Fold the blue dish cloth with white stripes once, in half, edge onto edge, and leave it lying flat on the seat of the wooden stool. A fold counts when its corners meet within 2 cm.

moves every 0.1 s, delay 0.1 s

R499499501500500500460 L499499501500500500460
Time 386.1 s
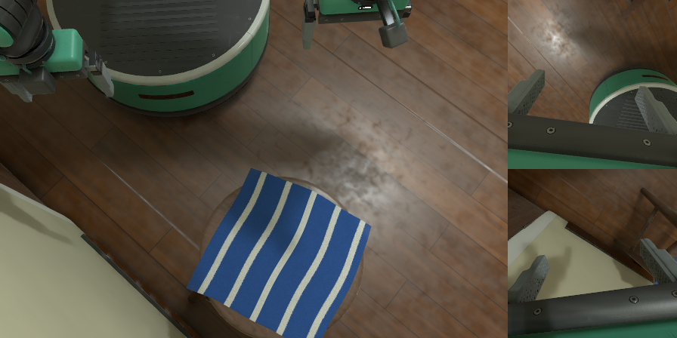C573 R435663331501600500600499508110e353645357 L537661353500600501400500491110e597616423

R512505504500505500460e507497495 L502501497499499502460
R533513509500513500460e520494489 L506504490498498505460
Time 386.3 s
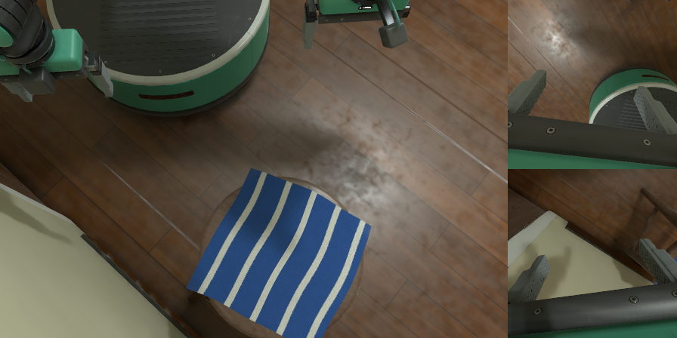C573 R435663331500600500600500508098e353645356 L537661353500600501400500491096e597616423

R548519513500518500478e535501491 L510508483497496509480
R551520514500520500500 L513511478496495512500
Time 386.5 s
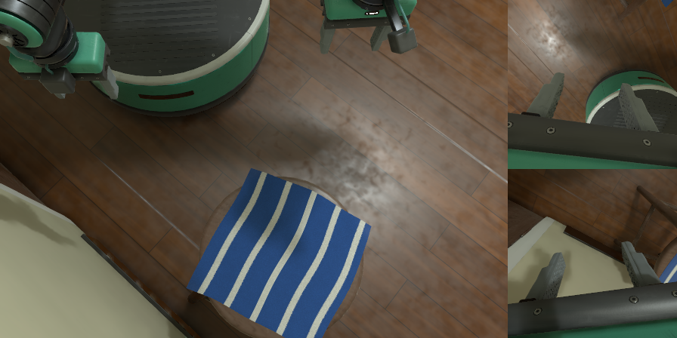C573 R444667333500600500600500496065e356644354 L539662350495600499401495489065e597615424

R545518512497518496500 L514513476495495513500
R534514508493514490500 L515513475494495513500
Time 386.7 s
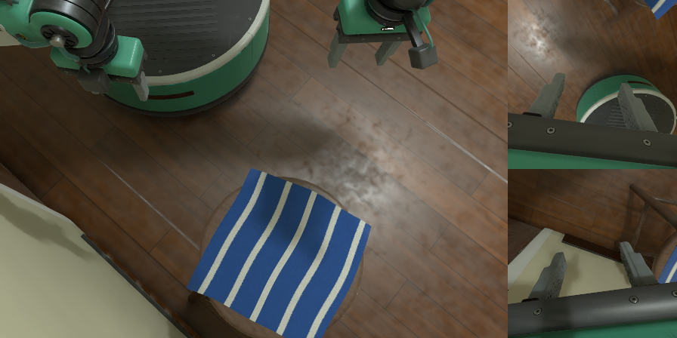C573 R454671336500600500598500482065e365646354 L542665345486599496402486485065e598615426

R526512504491511486500 L514513475494495513500
R523512502490510485500 L514513475495494514500
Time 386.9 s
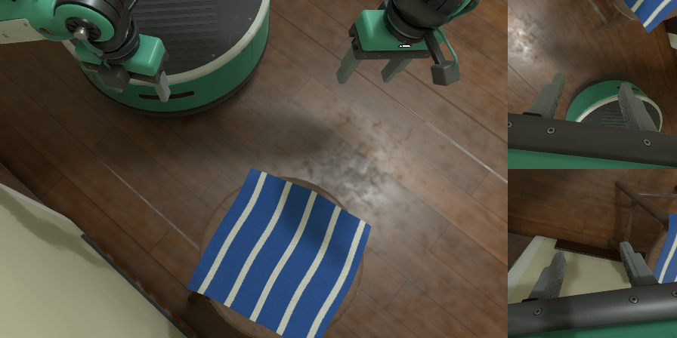C573 R461674337508599494596490473065e370650356 L545668340477597492405476483065e598615428

R524512500490510485500 L514514475495494514500
R524513499490510486500 L514514475495494513500
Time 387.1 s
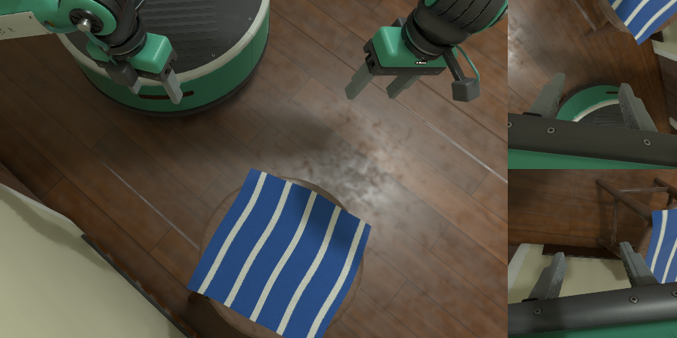C573 R466677337518597486592479467065e370654360 L548672335467594487408465479065e598616429

R524513498490510486500 L514515476495495513500
R523514498490510486500e500516518 L513515475494495513500
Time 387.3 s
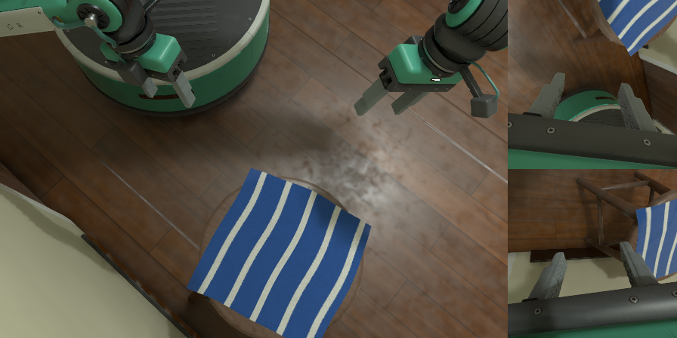C573 R471680337526594478587467462065e370658363 L551675329459590483413456477065e597618429

R523514497490510485500 L513516475494494513500
R522514495490510485500 L512515475495494513500
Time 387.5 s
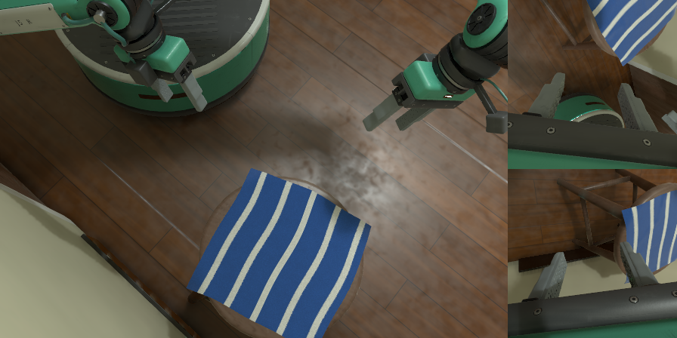C573 R476682336533589469580456459065e370661367 L554678324452585478419447476065e596622428

R522515495490510486500 L512517476495494514500
R522515494489510486500 L512517476495494514500
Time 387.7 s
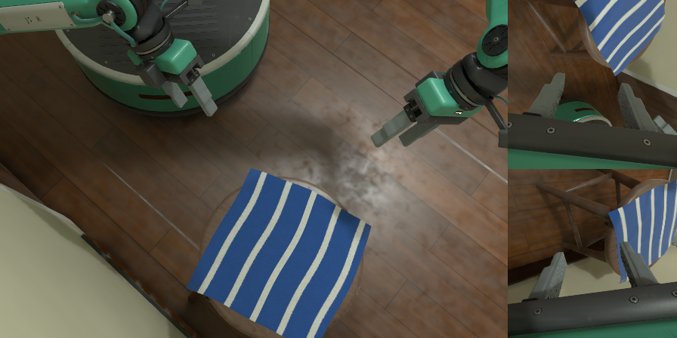C573 R481686335540583461572445457065e370665372 L557682319444579473425438475065e594626427

R521516494489510486500 L511518477495494513500
R519517493490510485500e507517526 L510519477495495513500
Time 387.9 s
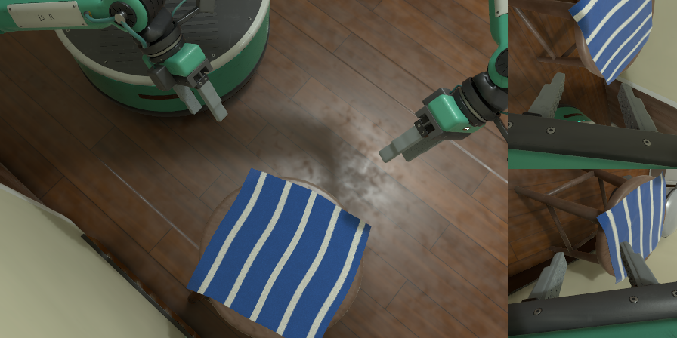C573 R486689334544575452562435456065e372669377 L560686314438571468433430474065e591631424

R519518492490510485500e510516526 L508521477495495513500
R518519491490510486500 L507521477495494513500
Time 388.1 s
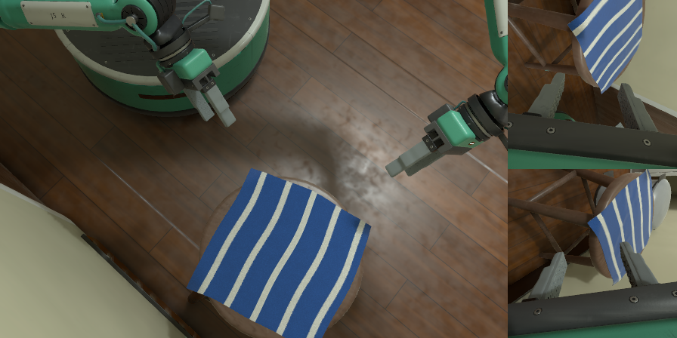C573 R490693332548567443552426457065e373672383 L562691309432564463441423474065e587637421

R515519491490510486500 L504522480495494512500
R513519491491510487500 L502523484495495512500
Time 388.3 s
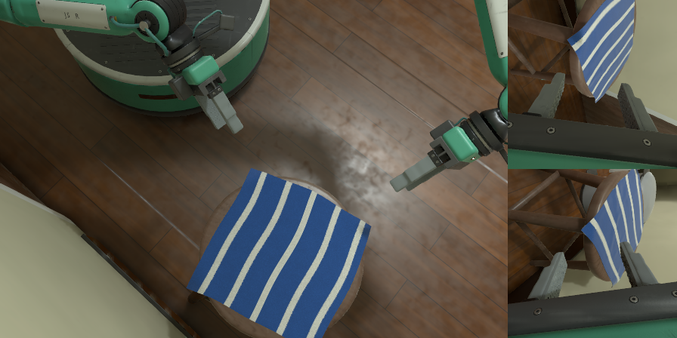C573 R494697330550558436541419459065e376676388 L563695304428556458450417475065e582642416

R509517492492508489500 L499521488496495510500
R506513493493507491500e513507520 L497517492497496508500
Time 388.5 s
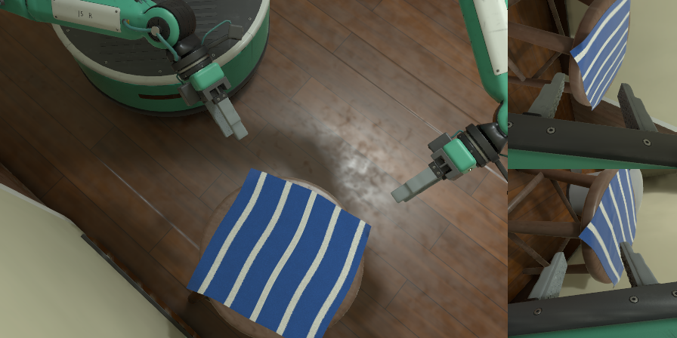C573 R496701328550549429531413461065e379679395 L563700301425548454459412476065e577646412

R503509496496504494500e508504512 L497510496498497505500
R501504499498502497500e504502505 L498504498
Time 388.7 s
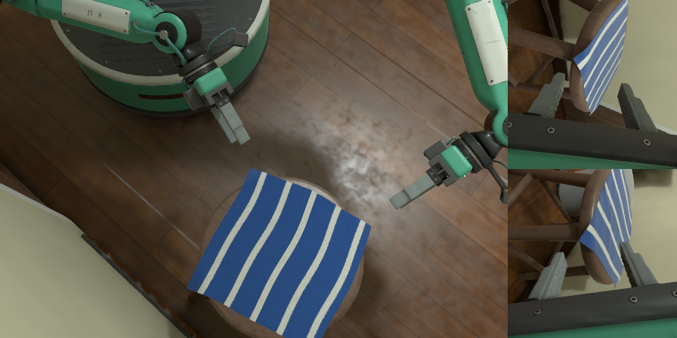C573 R498704327550543425524410464065e381681400 L563704299424543451464410477065e573649409

R499500500e501501501 L499500500500500500500
Re501500500
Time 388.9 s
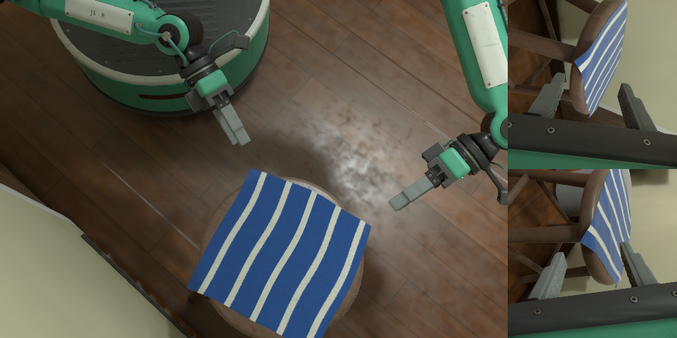C573 R498704327550542424523409465065e382681401 L563705299424542450465409477065e572650408

hold
hold
hold
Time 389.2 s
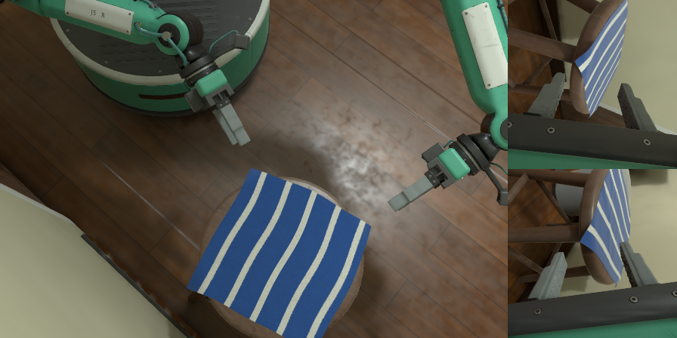C573 R498704327550542424523409465065e382681402 L563705299424542450465409477065e572650408

L499497501
R499498501 L499496501
hold
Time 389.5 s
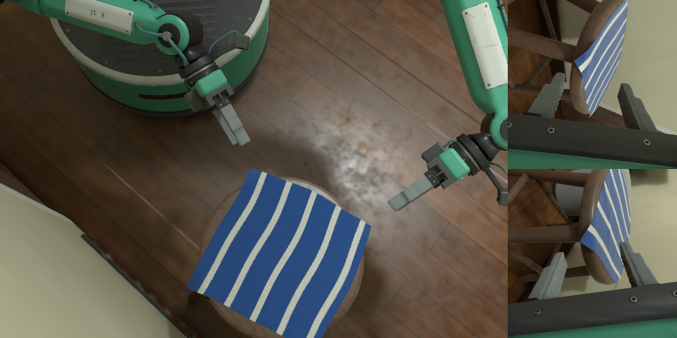C573 R498704327550542424523409465065e382681402 L563704299424542450465409477065e572650408

hold
R500499499 L499499500
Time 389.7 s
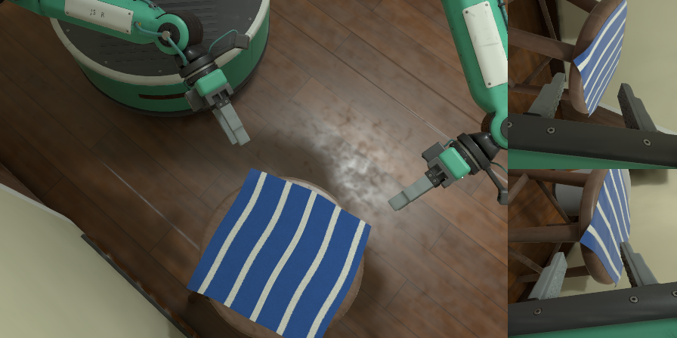C573 R497704327550542424523409465065e382681402 L563704299424542450465409477065e572650408

R503501492 L494504496
R506504485 L488509491
